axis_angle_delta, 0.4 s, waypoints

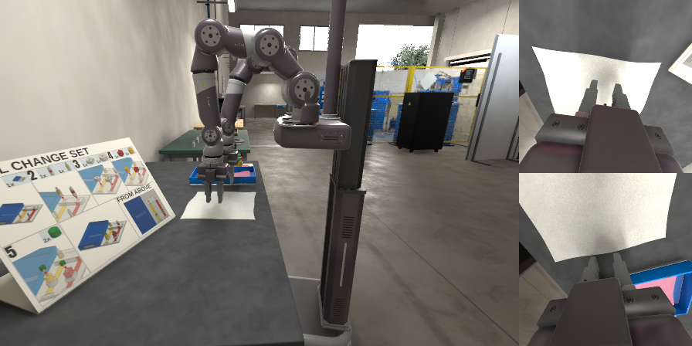R 348 60 896, 0 0 -100, 100 8 0, 30. L 335 263 897, 1 -1 -100, 100 7 1, 30. Base. Camera 66 1038 1236, 14 -95 -29, -99 -15 1

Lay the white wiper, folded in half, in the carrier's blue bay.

right position: 0.5 1.4 -0.4; rotation: 0.07 -0.08 0.99 3.7
left position: -1.0 1.4 -0.6; rotation: 0.08 -0.01 1.00 4.2
base: 0.0 0.0 0.0
